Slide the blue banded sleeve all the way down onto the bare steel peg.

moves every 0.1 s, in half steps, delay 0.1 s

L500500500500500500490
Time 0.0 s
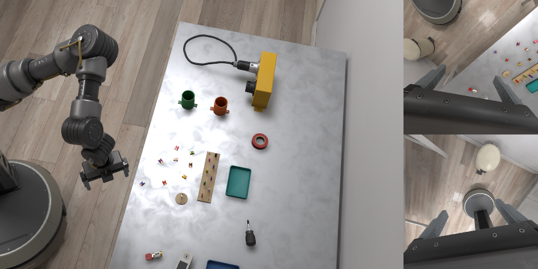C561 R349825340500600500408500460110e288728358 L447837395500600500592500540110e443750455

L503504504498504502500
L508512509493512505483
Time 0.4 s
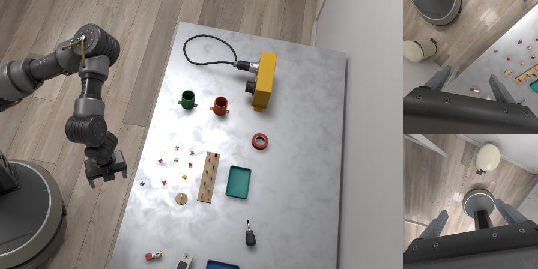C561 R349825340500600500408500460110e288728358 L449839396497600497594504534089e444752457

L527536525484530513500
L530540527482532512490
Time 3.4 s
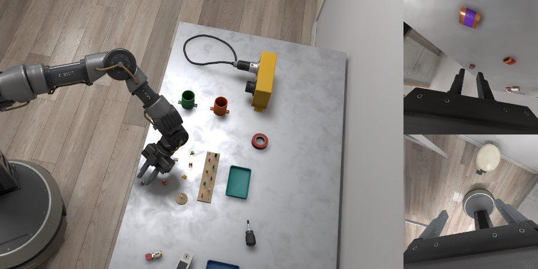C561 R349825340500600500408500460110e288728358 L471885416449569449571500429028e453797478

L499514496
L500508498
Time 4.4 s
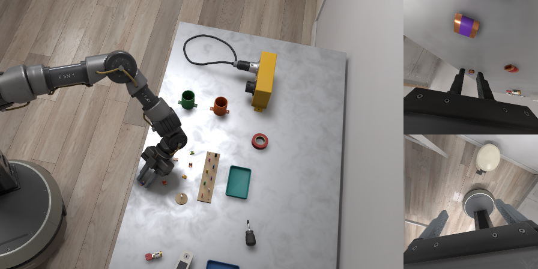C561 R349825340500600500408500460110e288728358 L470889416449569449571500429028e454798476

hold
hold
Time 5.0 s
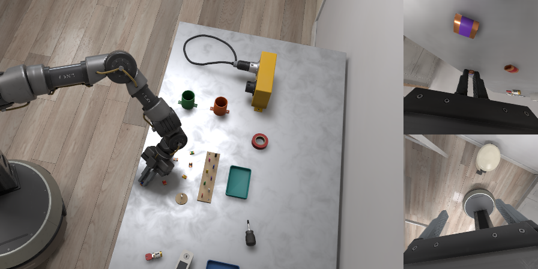C561 R349825340500600500408500460110e288728358 L471889416449569449571500429012e454798476

L500476500
L500454500
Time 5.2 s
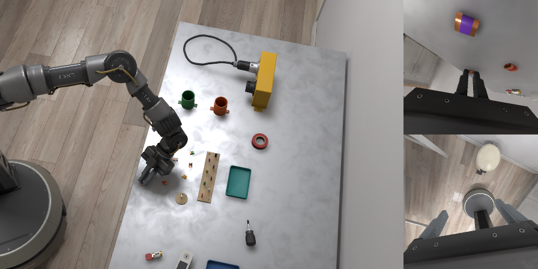C561 R349825340500600500408500460110e288728358 L471887416449569449571500429012e454798477

L498436500e492504522
L498422498e496518519
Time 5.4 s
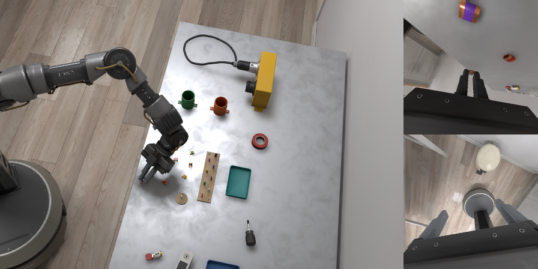C561 R349825340500600500408500460110e288728358 L471882416450570449571500430012e453797478

L496412501
L494416503
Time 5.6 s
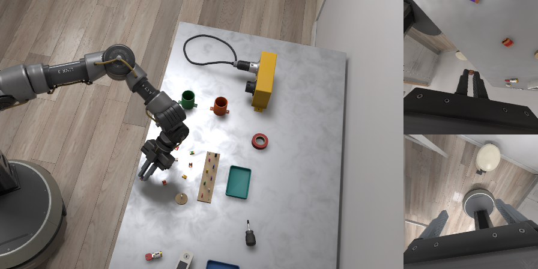C561 R349825340500600500408500460110e288728358 L471874415450570448571499430012e453799481

L492436502
L494464501e497480505
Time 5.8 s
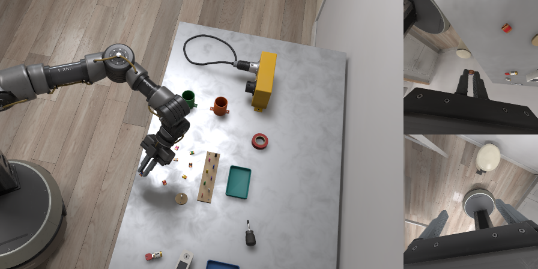C561 R349825340500600500408500460110e288728358 L471865416450569449571500430012e452801481

L496486503
L498496502
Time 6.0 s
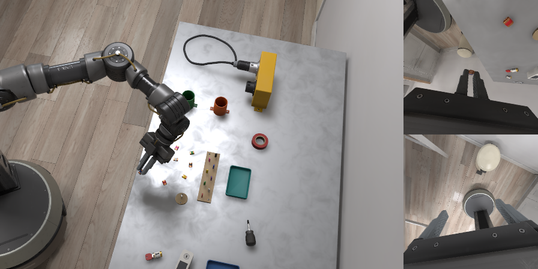C561 R349825340500600500408500460110e288728358 L471863416449570449571500429012e452799482

hold
hold
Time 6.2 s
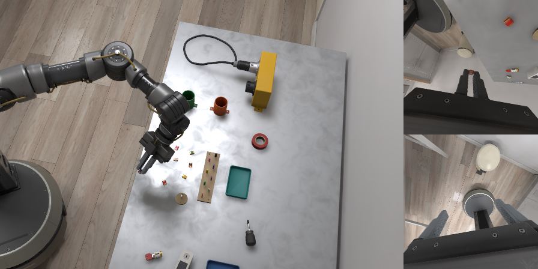C561 R349825340500600500408500460110e288728358 L470862416449569449571500429012e452799482

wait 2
L500498500
L502496500
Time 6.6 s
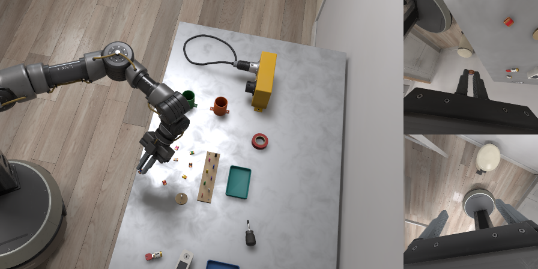C561 R349825340500600500408500460110e288728358 L470862416449569449571500429012e452799482

L504496499500498502500
L504494497498498502500
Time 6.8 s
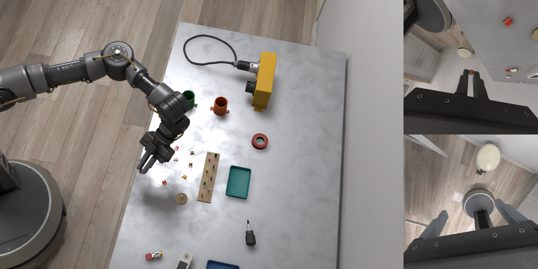C561 R349825340500600500408500460110e288728358 L471862416449569449571500429012e452798482

L506492497498498502500
L507490497498496502500
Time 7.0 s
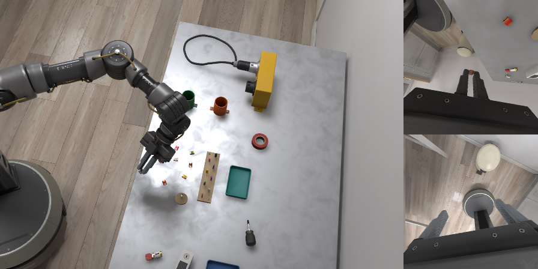C561 R349825340500600500408500460110e288728358 L471862415449568448571500430012e452797482

L509490494496496503500
L511490492496494503500
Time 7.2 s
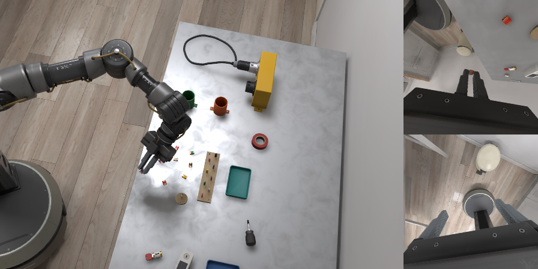C561 R349825340500600500408500460110e288728358 L472861415449568447572501431012e452795481

L515490493497494505500
L517490491497494505500
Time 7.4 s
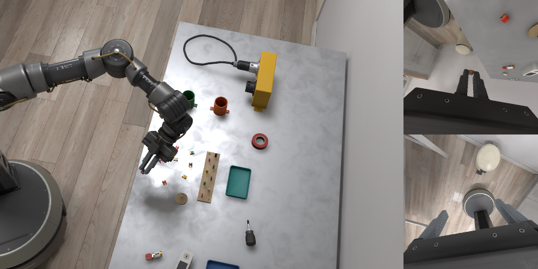C561 R349825340500600500408500460110e288728358 L473860414449566445574501433012e452794481

L520492488497492505500
L523492483494490503500
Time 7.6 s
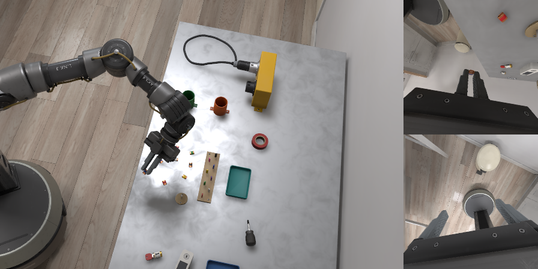C561 R349825340500600500408500460110e288728358 L475859413449565443575501434012e453792480

L529492480495490505500
L534490477493490505500
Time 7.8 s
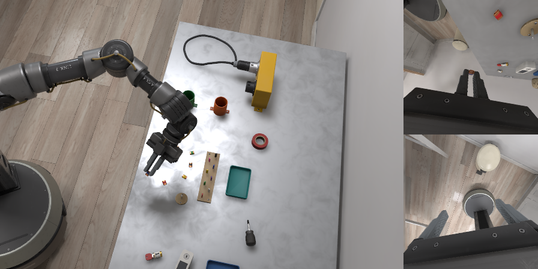C561 R349825340500600500408500460110e288728358 L478858411450563440577501437012e453792479

L539486472493486507500
L546480465491482508500
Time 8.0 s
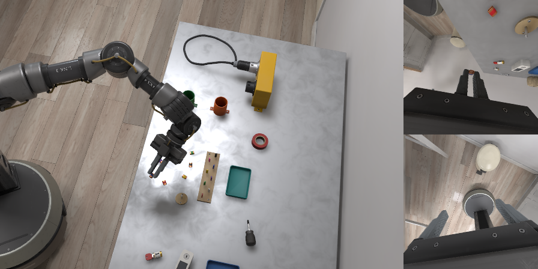C561 R349825340500600500408500460110e288728358 L480857410450561438579502439012e453791477

L551476458489480508500
L554472453488476510500
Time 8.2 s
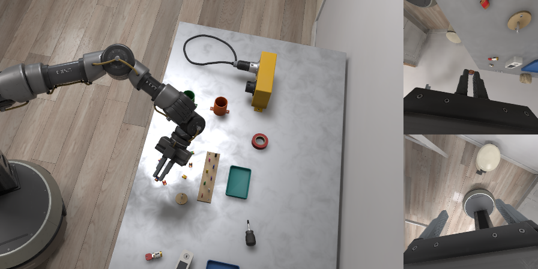C561 R349825340500600500408500460110e288728358 L486855405453557432583503445012e454791475

L552468453486476511500
L548466454485476509500
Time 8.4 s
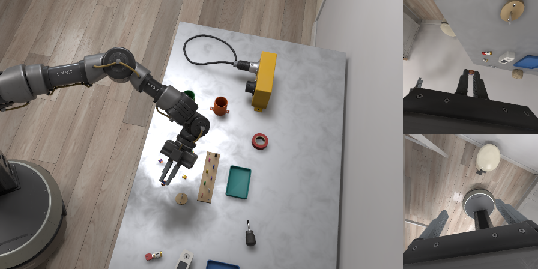C561 R349825340500600500408500460110e288728358 L492852400456552427587504451012e454793473

L544464455485476507500
L542460453483476507500
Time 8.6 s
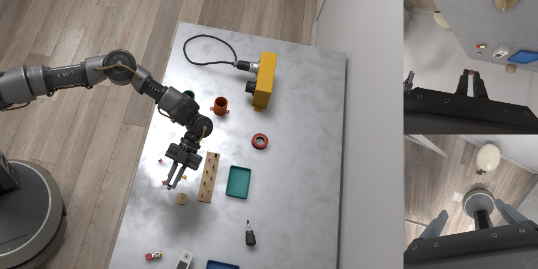C561 R349825340500600500408500460110e288728358 L497848395461547421591505458012e455795473

L542456451483474509500
Re500500502 L542448445480470510500e500514500
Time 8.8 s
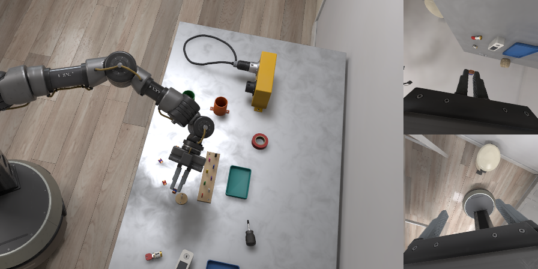C561 R349825340500600500408500460110e288728358 L501844390466541416594505465012e455797473

L544432432475464509500e502506498
L543410418465458511500e504502491
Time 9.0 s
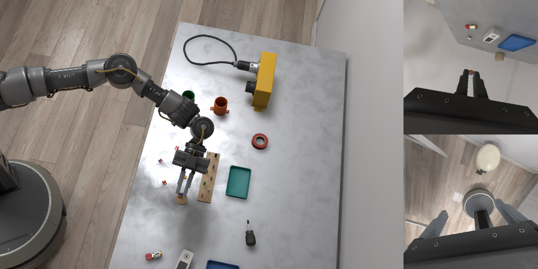C561 R349825340500600500408500460110e288728358 L505841386472537412596507472012e455798472

L539402417461456510500e502494491
L530402421461458508500e500484492
